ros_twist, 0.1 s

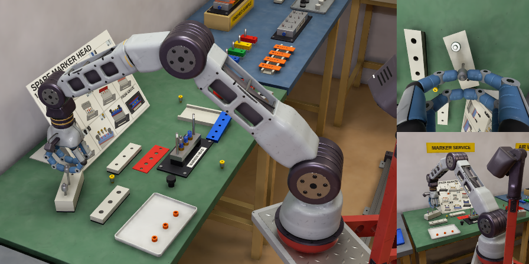R 809 -415 85, -1 1 -100, 76 -65 -1, 13, tips 18 -15 130, 18 14 130, -18 7 128, -18 -6 128. Base. Camera 1003 909 1078, -33 -76 -56, -91 41 0

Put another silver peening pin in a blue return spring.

twist: {linear: {x: -0.194, y: -0.014, z: 0.109}, angular: {x: 0.00, y: 0.00, z: 0.00}}
gripper: {position: 0.000}
thumb: {thumb_x: 0.000, thumb_y: 0.000, thumb_z: 0.000}
index: {index_x: 0.000, index_y: 0.000, index_z: 0.000}
middle: {middle_x: 0.000, middle_y: 0.000, middle_z: 0.000}
ring: {ring_x: 0.000, ring_y: 0.000, ring_z: 0.000}
cmd_vel: {linear: {x: 0.000, y: 0.000}, angular: {z: 0.00}}
